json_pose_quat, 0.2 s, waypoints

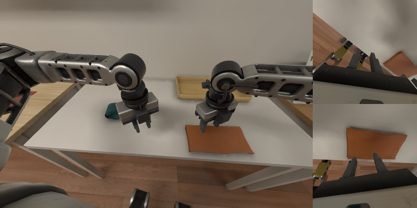R 388 -124 113, 3 -16 -99, 52 -84 15, 48. L 316 115 132, 1 -5 -100, 63 -77 5, 30. Base. Camera 120 19 446, 70 17 -69, 23 -97 0
{"right": {"position": [0.388, -0.124, 0.113], "rotation": [0.080, 0.960, 0.269, -0.007], "gripper": 0.048}, "left": {"position": [0.316, 0.115, 0.132], "rotation": [0.025, 0.942, 0.336, -0.003], "gripper": 0.030}, "base": [0.000, 0.000, 0.000]}

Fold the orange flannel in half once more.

{"right": {"position": [0.393, -0.086, 0.096], "rotation": [0.071, 0.987, 0.145, 0.001]}, "left": {"position": [0.316, 0.158, 0.135], "rotation": [0.008, 0.974, 0.227, 0.001]}}
